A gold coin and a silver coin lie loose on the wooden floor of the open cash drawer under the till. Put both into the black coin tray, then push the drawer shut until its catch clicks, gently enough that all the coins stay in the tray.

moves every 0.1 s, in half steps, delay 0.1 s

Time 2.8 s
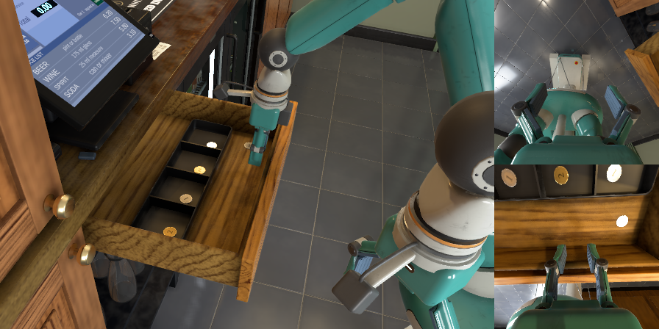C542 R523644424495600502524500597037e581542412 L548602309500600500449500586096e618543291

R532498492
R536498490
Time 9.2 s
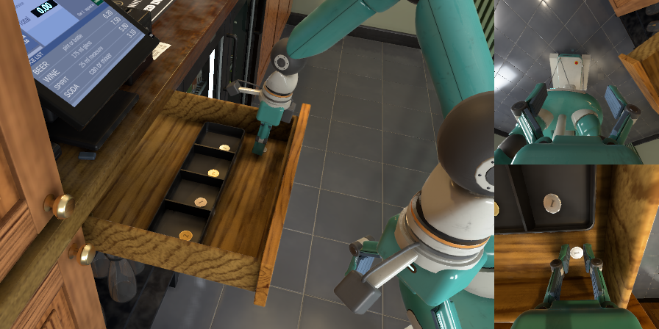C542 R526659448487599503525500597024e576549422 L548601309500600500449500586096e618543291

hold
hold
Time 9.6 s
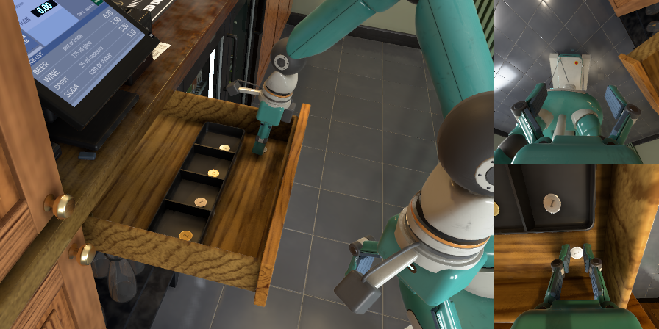C542 R526659448487599503525500597022e576549422 L548601309500600500449500586096e618543291

R489466501
R465450503
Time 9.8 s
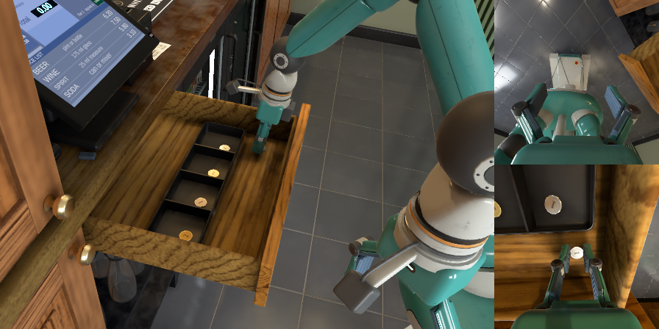C542 R525657448487599503525500597022e577549422 L548602309500600500449500586096e618543291

R443448503
R421464506
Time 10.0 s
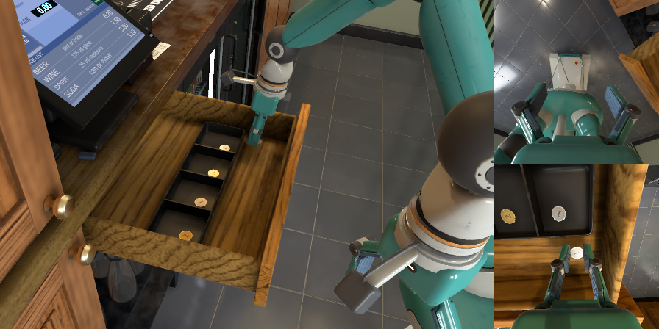C542 R520651449487599504525500597022e577548421 L548601309500600500449500586096e618543291

R411484507
R411508507
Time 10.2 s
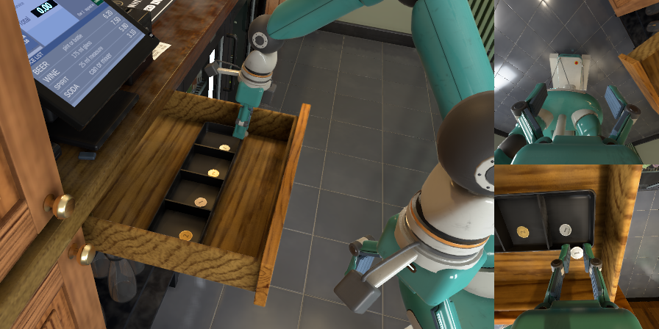C542 R511648449488599503525500597022e574549421 L548601309500600500449500586096e618543291

R421528506
R447538503
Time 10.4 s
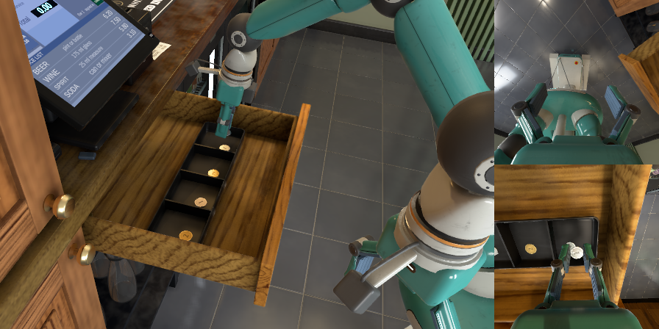C542 R502650450488599503525500597022e567555422 L548601309500600500449500586096e618543291

R472536503
R490524503
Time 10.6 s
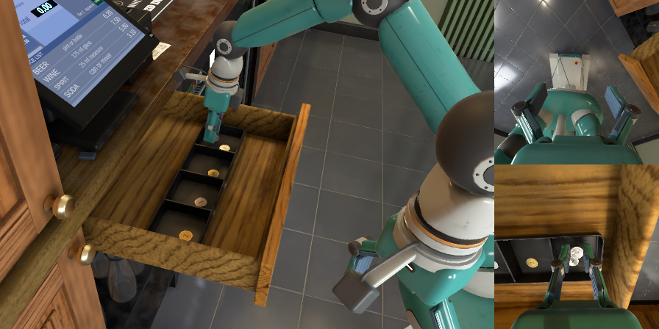C542 R497654450488599503525500597022e562560423 L548602309500600500449500586096e618543291

R498512501501500502510
hold
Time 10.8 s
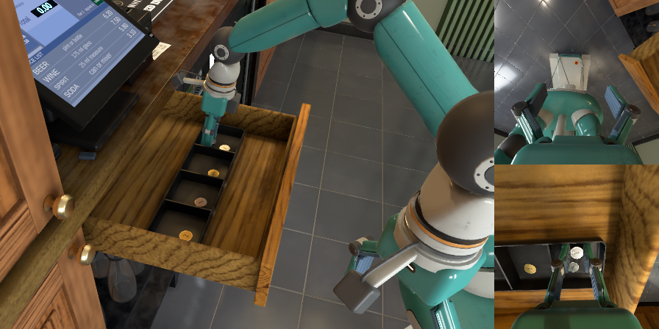C542 R496657450487599503525500597022e560562424 L548601309500600500449500586096e618543291

R502500499
hold
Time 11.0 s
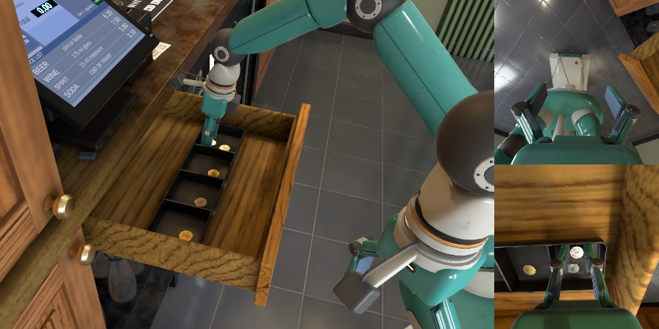C542 R496657450487599504525500597030e560562424 L548601309500600500449500586096e618543291

hold
hold
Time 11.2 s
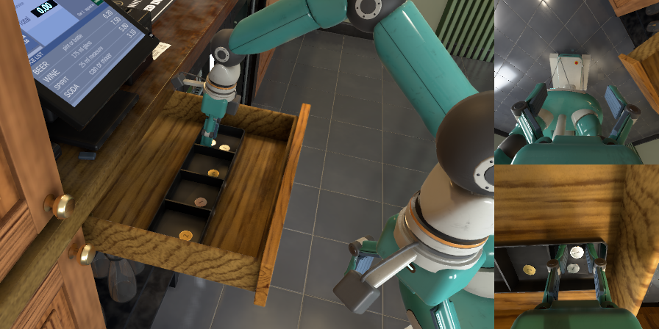C542 R496657450487599504525500597033e560562424 L548601309500600500449500586096e618543291

R499474498503496501500
R496452493505490502500
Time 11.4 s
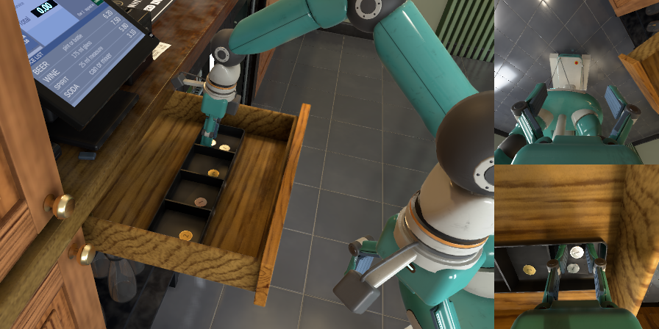C542 R496657450487599504525500597033e560562424 L548601309500600500449500586096e618543291

R492444481509482504500
R486452474513474507500
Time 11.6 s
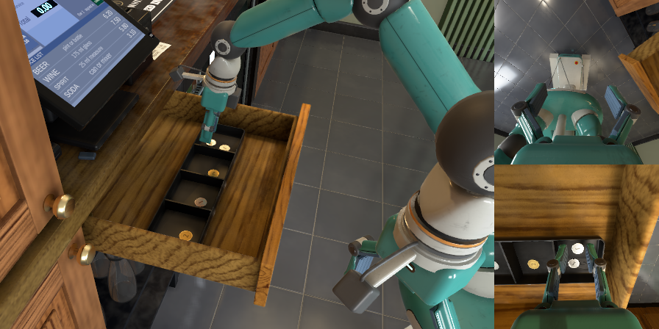C542 R495651449486599506520497598033e562560422 L548601309500600500449500586096e618543291

R479460466517470507500
R477468458517470507500
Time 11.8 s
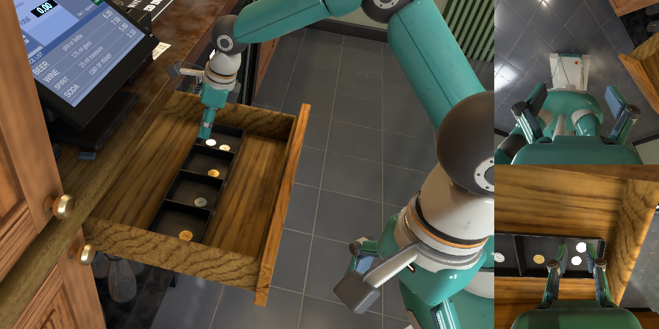C542 R493646446482598509510492599033e564556420 L548601309500600500449500586096e618543291

R475476452518470508500
R473482453516470509500
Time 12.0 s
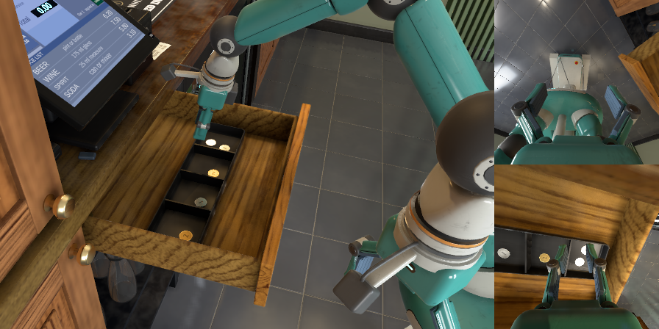C542 R491643441478597514499485599033e565554417 L548601309500600500449500586096e618543291

R472488452515470508500
R473492449517470507500
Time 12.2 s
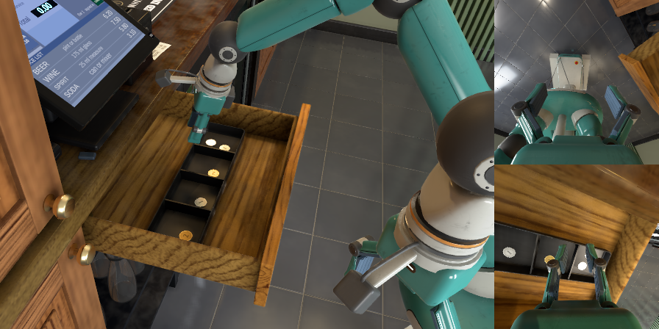C542 R488642436473595517488479597033e565552415 L548601309500600500449500586096e618543291

R473498449518470508500
R473500449516470509500
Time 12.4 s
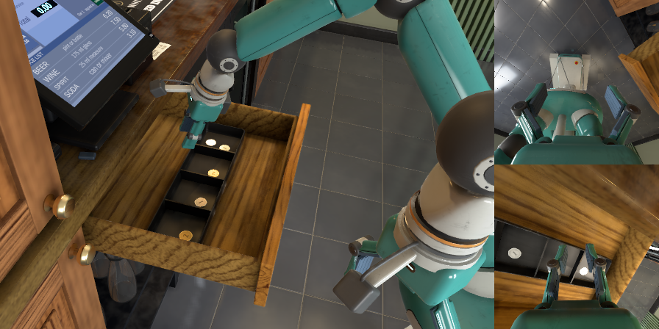C542 R484641430469593520478472593033e565551412 L548601309500600500449500586096e618543291

R473502449515470508500
R471504450517470507500
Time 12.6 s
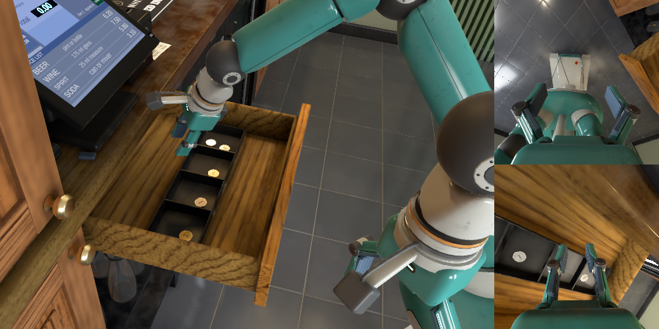C542 R481642424463590522468465588033e564551410 L548601309500600500449500586096e618543291

R471506450517470507500
R473508449516470509500
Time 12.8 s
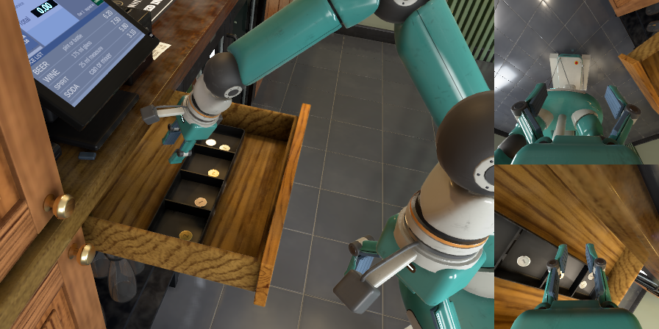C542 R478643419459588524459459582033e563551408 L548601309500600500449500586096e618543291

R474510451516470509500
R475510452517470507500
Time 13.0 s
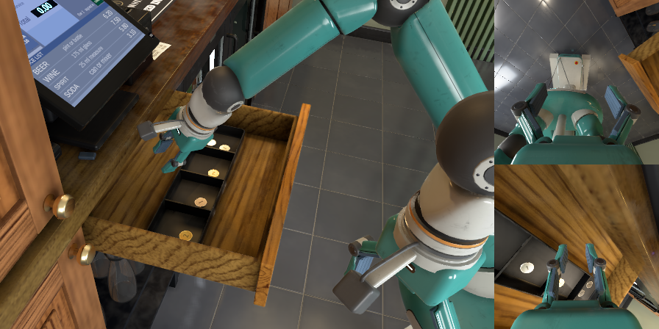C542 R475644413453585524452452574033e561552407 L548601309500600500449500586096e618543291

R472512452517468507500
R472512452516468509468
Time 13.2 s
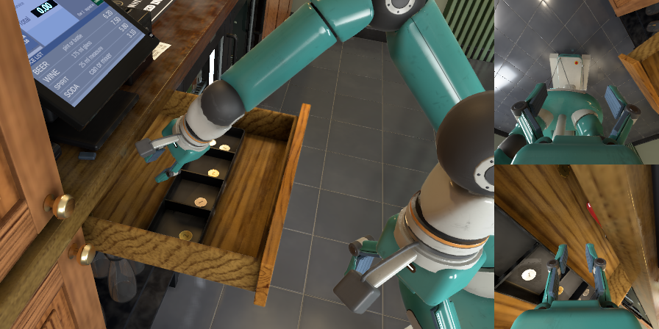C542 R472645408448582524445447564033e559553405 L548601309500600500449500586096e618543291

R473514453516470509500
R473514453516470509500
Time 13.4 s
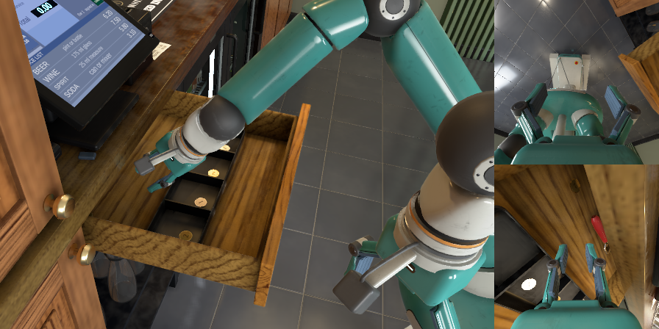C542 R469647403443579523440441554029e557554403 L548601309500600500449500586096e618543291

R473516453517470507500
R471516454517470507500
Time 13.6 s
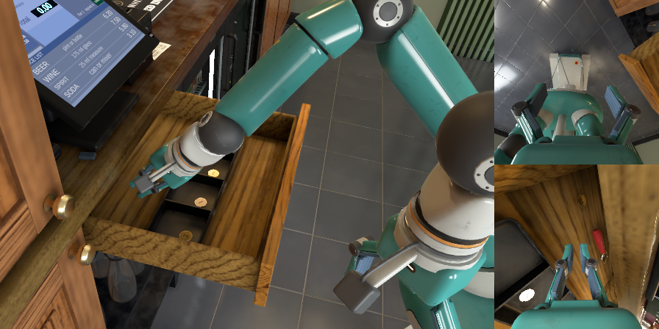C542 R466649397438576521436436543005e554556401 L548601309500600500449500586096e618543291

R470516457516470509500
R471516459516470509500
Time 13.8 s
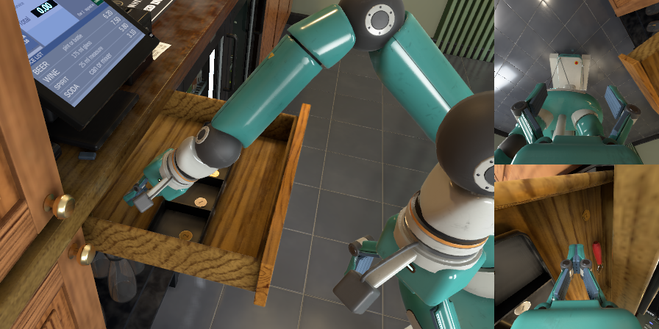C542 R463651392434573519434432531000e551559399 L548601309500600500449500586096e618543291

R476516468513476507500
R480512479510482506500
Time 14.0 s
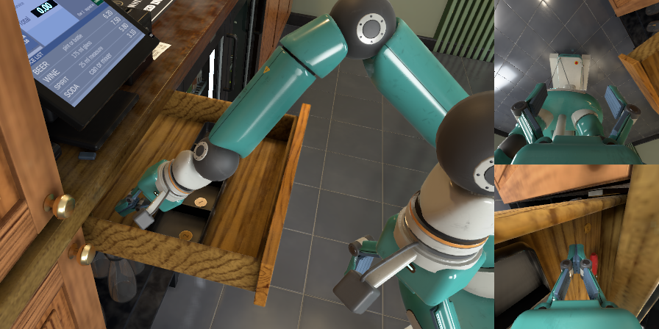C542 R460653388430570515433428520000e549561397 L548601309500600500449500586096e618543291

R488504490506490503500
hold
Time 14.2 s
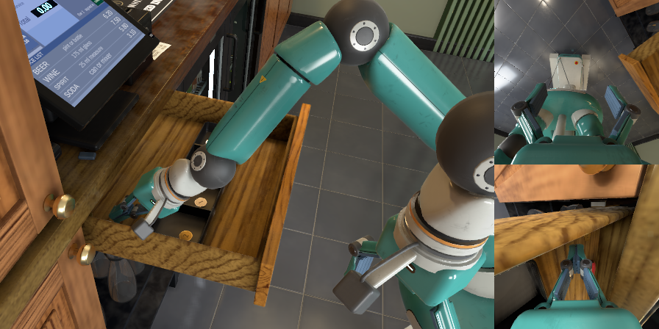C542 R458655386428568514433427514000e547563397 L548601309500600500449500586096e618543291

hold
hold
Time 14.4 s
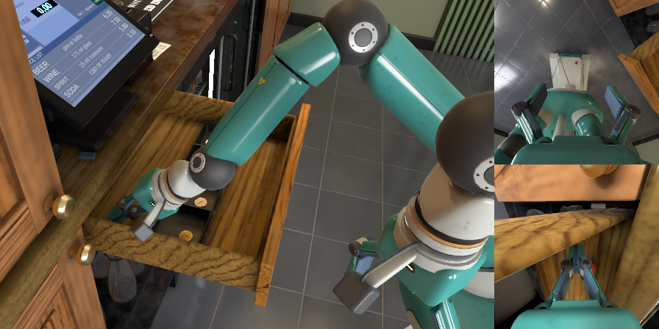C542 R457655386428568514433427513000e546564396 L548601309500600500449500586096e618543291

R501498502
hold
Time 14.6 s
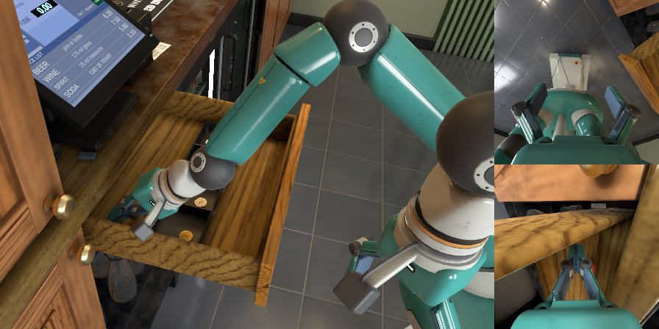C542 R457655386428568514433427513000e546564396 L548601309500600500449500586096e618543291

R494500501499500503500
R480502504502500508500
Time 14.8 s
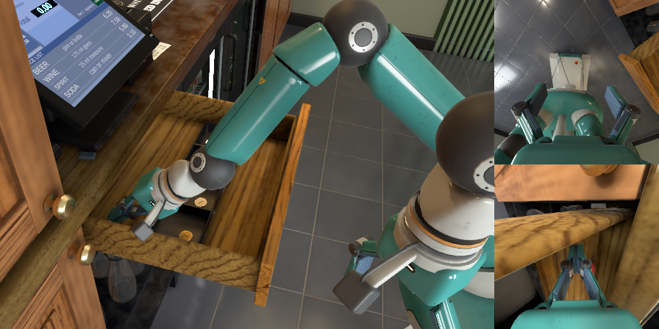C542 R457655386428568514434427513000e546564396 L548601309500600500449500586096e618543291

R466504509505500518500
R460504510507500526500
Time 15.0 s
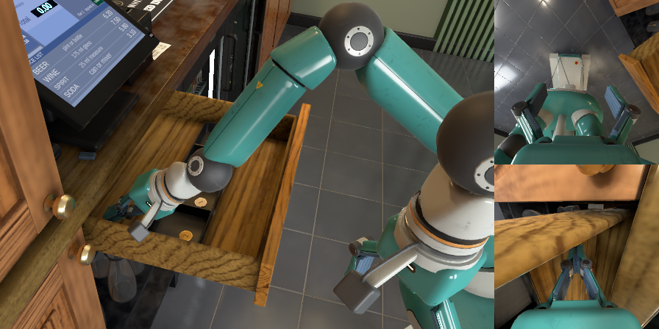C542 R454656387425565515437424513000e545565396 L548601309500600500449500586096e618543291

R456502510506500528500
R454502511504500529500
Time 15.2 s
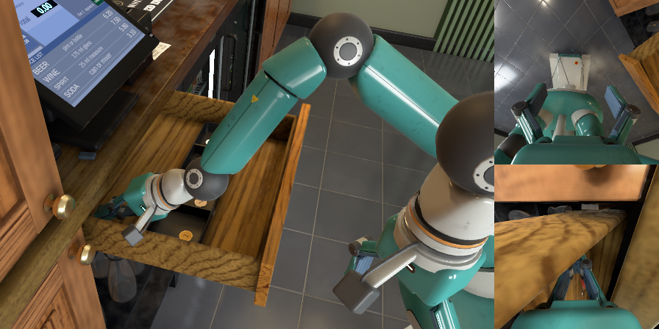C542 R450656388419556516445417510000e543569396 L548602309500600500449500586096e618543291

R457502509503498523500
R467504506502498512500
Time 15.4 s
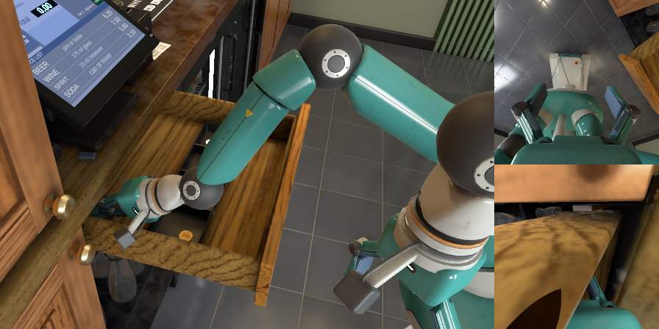C542 R445657389414548517453412509000e540574396 L548601309500600500449500586096e618543291

R480506506
R493510504499500498500
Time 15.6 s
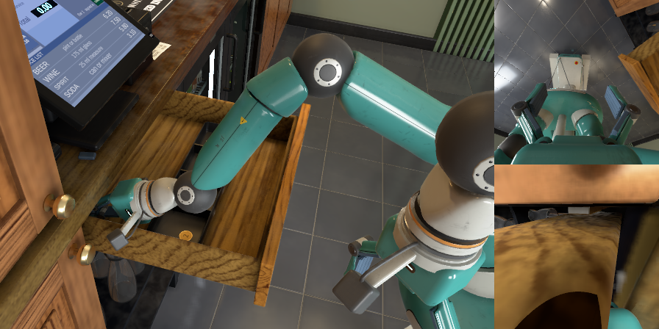C542 R441658389412545516456411508000e538577396 L548601309500600500449500586096e618543291

R498506501
hold
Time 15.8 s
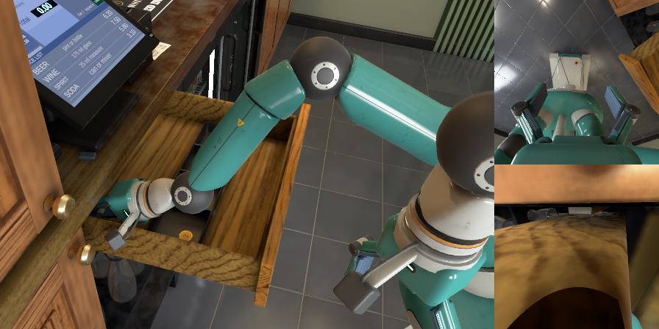C542 R440658390412545516456411509000e537579396 L548601309500600500449500586096e618543291

R502504499501500497500
hold
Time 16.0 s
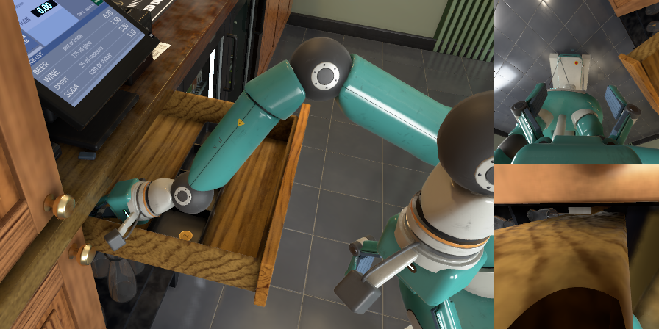C542 R440659390412545516456411508000e537579396 L548601309500600500449500586096e618543291

hold
R502504499499500498500
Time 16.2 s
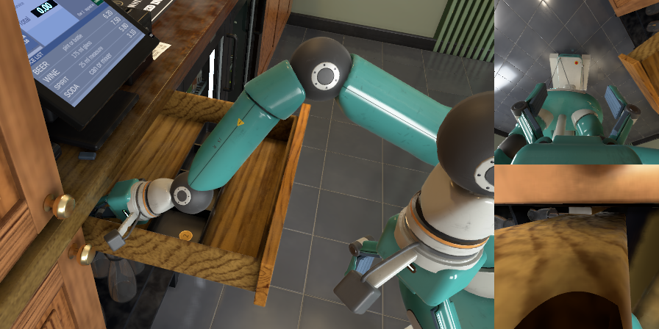C542 R440659390412545517455411508000e537579395 L548601309500600500449500586096e618543291

R508504498497500495500
R520504496496500488500
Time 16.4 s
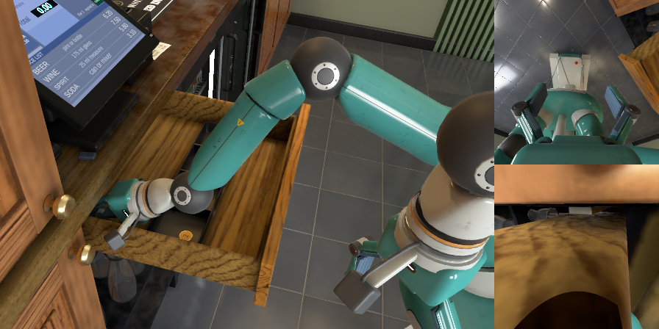C542 R440659390413546517455411509000e537579395 L548601309500600500449500586096e618543291

R536504492497500481500
R547504491496500475500
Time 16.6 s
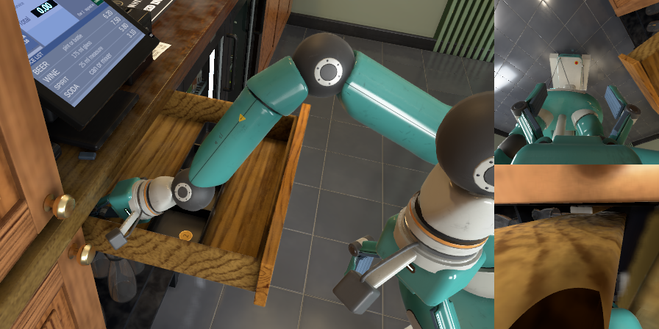C542 R443658389415550516451413510000e538577396 L548602309500600500449500586096e618543291

R552504488495500473500
R554504487495500473500
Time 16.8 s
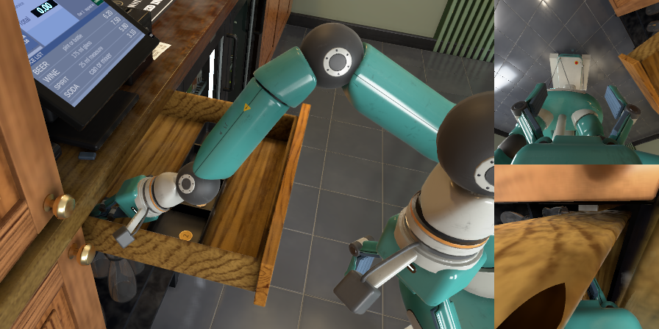C542 R448658388420557515444418511000e540573396 L548601309500600500449500586096e618543291

R551504489496500475500
R543504491497500477500
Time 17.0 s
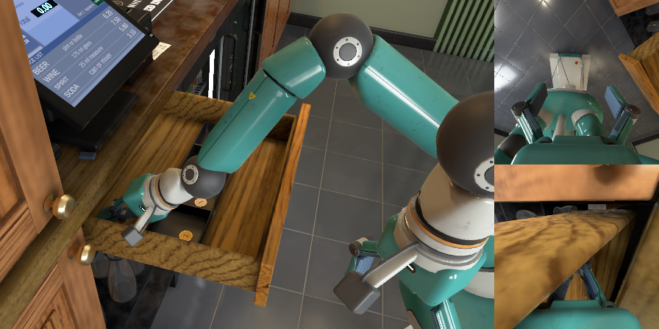C542 R453658387425565514436424512000e543569396 L548601309500600500449500586096e618543291

R532504492497500481500
hold
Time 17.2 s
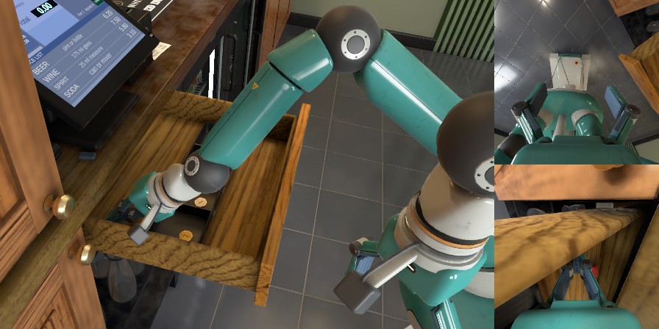C542 R457658386430570514431429513000e544566396 L548601309500600500449500586096e618543291

hold
hold
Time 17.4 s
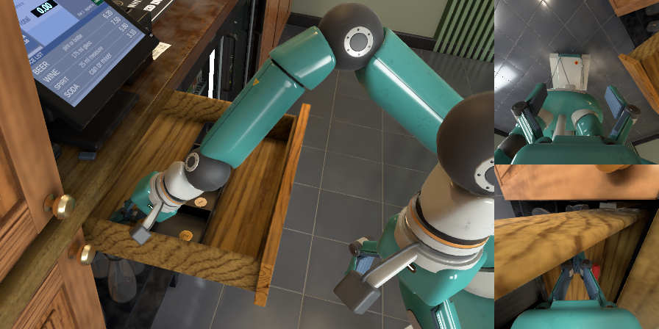C542 R458658386432572514430430514000e545565396 L548601309500600500449500586096e618543291

R504500498495506498500
R501496497487512498500
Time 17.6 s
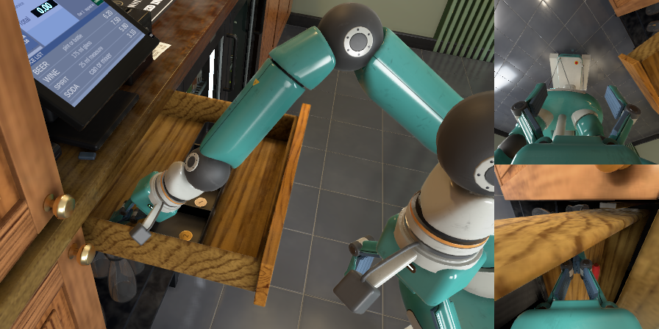C542 R458658386432572514430430514000e545565396 L548601309500600500449500586096e618543291

R499492498483520498500
R499486498481526499500
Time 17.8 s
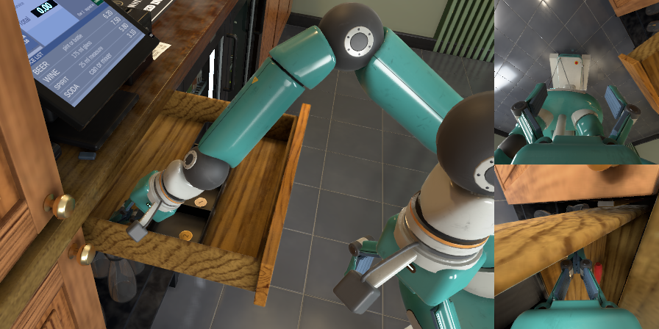C542 R458658386433573514430432522000e545565396 L548601309500600500449500586096e618543291

R500482500479528500500
R500482500479530500500
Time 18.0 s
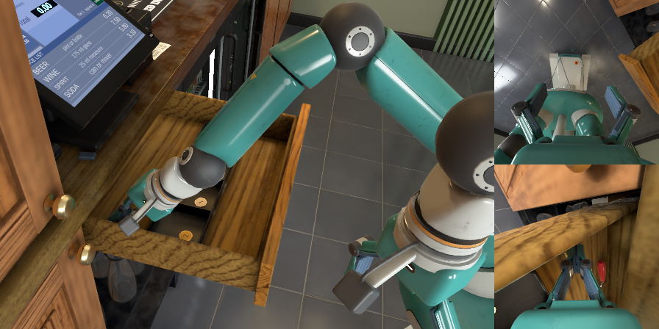C542 R457657386435574515433434534000e545565395 L548601309500600500449500586096e618543291

R500484500479530500500
R498484501479530500500
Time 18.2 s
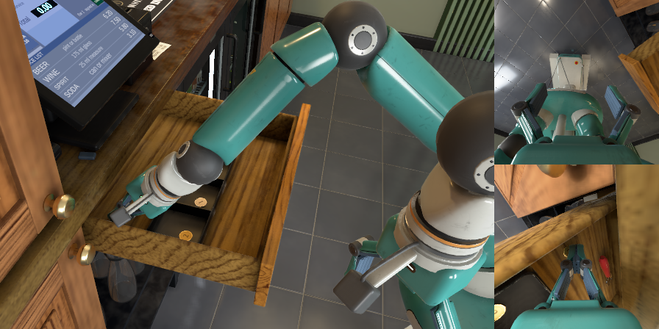C542 R457655386437576517437438547000e546564395 L548601309500600500449500586096e618543291

R500482500479530500500
R500482500479530500500
